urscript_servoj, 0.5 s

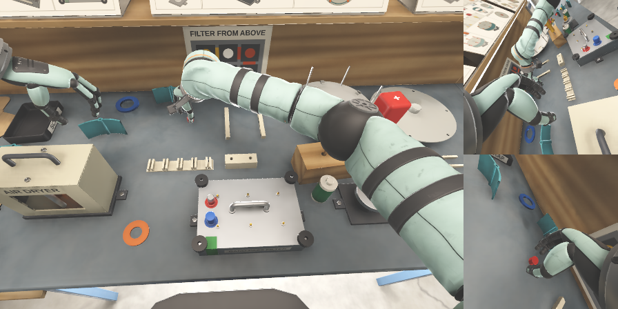R joints 85 14 -66 58 73 -65 52, 616 98 896, 0 1 -100, 85 52 0, 33, tips 13 17 105, 20 62 106, 5 62 106. L joints 74 91 -55 112 137 -69 -9, 461 259 1051, 0 0 -100, -45 89 0, 40, tips 13 -13 104, 20 -65 105, 5 -66 106. Torso joints 231. Base. Head -3 46. Camera 146 -2 1346, 59 -3 -81, -5 -100 1
servoj([1.4787, 0.2365, -1.1550, 1.0038, 1.2698, -1.1394, 0.9003]) # right
rq_move(152) # right
set_thumb([0.013, 0.017, 0.105]) # right
set_index([0.020, 0.062, 0.106]) # right
set_middle([0.005, 0.062, 0.106]) # right
servoj([1.2855, 1.5935, -0.9632, 1.9515, 2.3891, -1.2024, -0.1592]) # left
rq_move(128) # left
set_thumb([0.013, -0.013, 0.104]) # left
set_index([0.020, -0.065, 0.105]) # left
set_middle([0.005, -0.066, 0.106]) # left
set_torso([0.231])
set_base([0.000, 0.000, 0.0000])
set_head([-0.0484, 0.8008])

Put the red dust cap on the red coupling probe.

servoj([1.4871, 0.1811, -1.1472, 0.8583, 1.2718, -1.0872, 0.8141]) # right
rq_move(129) # left
set_middle([0.005, -0.066, 0.105]) # left
